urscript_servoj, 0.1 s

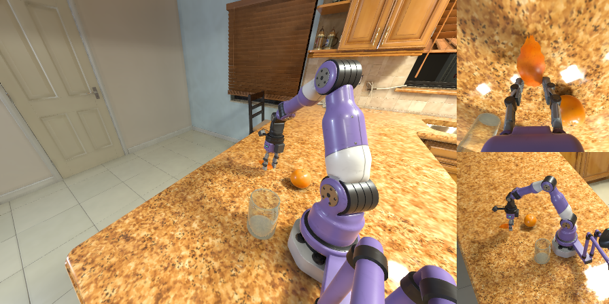R joints 45 24 106 -3 50 -13, 236 -219 57, 2 3 -100, -49 -87 -3, 34. Camera 53 327 433, 51 -70 -49, -81 -59 0
servoj([0.7809, 0.4195, 1.8580, -0.0537, 0.8655, -0.2244])
rq_move(150)

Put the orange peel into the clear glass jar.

servoj([0.6684, 0.3362, 1.8575, -0.0680, 1.0557, -0.1723])
rq_move(156)
